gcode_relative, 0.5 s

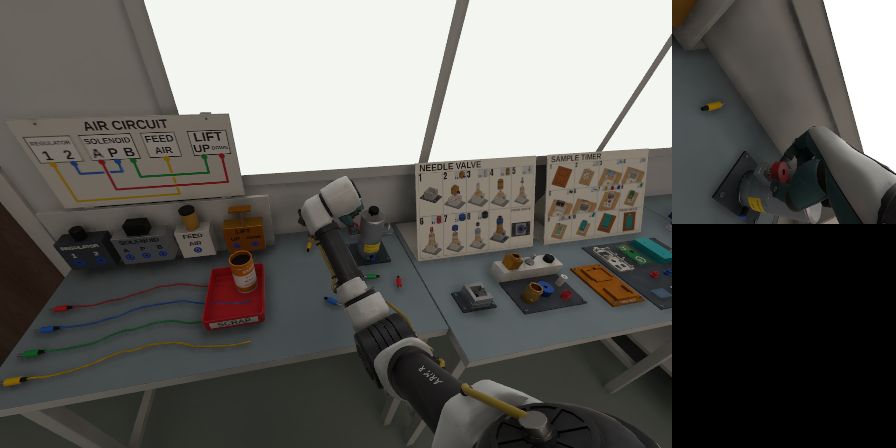R 590 -448 123, -11 -42 -90, 94 -33 3, 12, tips 16 29 124, 15 66 125, 6 45 63, -10 43 56, -22 42 50. Base. Head -33 35. Camera 96 -51 624, 65 -44 -62, -54 -84 3

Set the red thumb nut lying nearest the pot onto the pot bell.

G91 G1 X0.2 Y-0.3 Z0.0 A0.1 B0.3 C-0.9 S24.5
M100 (thumb) -2.5 -25.3 4.2
M100 (index) -2.0 23.8 4.2
M100 (middle) 0.0 -1.0 5.0
M100 (ring) 0.2 -1.4 3.2
M100 (little) -0.3 -2.0 3.1
